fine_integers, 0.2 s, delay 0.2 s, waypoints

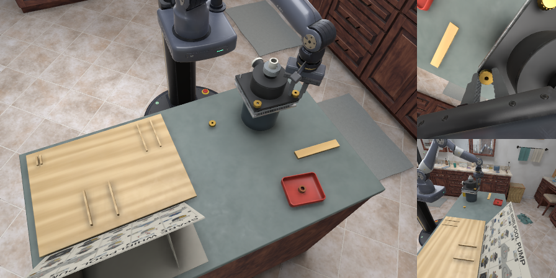R 571 198 1036, 0 0 -100, -61 -79 0, 23. Base. Camera 1114 -318 1782, -51 21 -83, 33 94 3
57115,19793,103558,29721,-10061,1,2309,0,0,0

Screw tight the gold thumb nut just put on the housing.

57149,19869,103448,21447,-22936,87,39,15,-38,10
